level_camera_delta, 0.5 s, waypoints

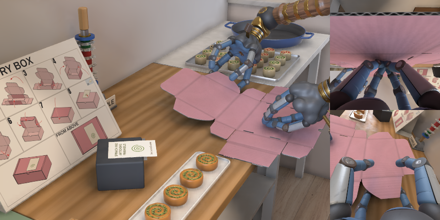R 189 580 1458, -60 54 -59, -50 32 80, 91, tips 0 -55 179, 55 0 179, -1 56 179, -55 0 179. L 303 626 1219, -66 65 37, 6 54 -84, 0, tips 0 5 178, 9 -4 178, -2 -10 179, -12 -1 181. Base. Camera 647, 0 43 90, 100 1 0

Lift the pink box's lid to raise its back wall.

R517477485530478520499t500500500i500500500m502498500r500500500 L500505499499500500500t500479485i468503475m501534474r538501473 B500500500
